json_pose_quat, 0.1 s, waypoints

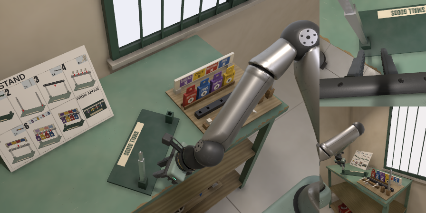R 415 317 114, 50 35 -79, 57 -82 0, 30. Camera 25 591 980, 53 -37 -76, -58 -82 0
{"arm": {"position": [0.415, 0.317, 0.114], "rotation": [0.097, -0.903, -0.283, -0.308], "gripper": 0.030}}

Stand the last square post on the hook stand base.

{"arm": {"position": [0.412, 0.266, 0.121], "rotation": [0.094, -0.917, -0.257, -0.290], "gripper": 0.036}}
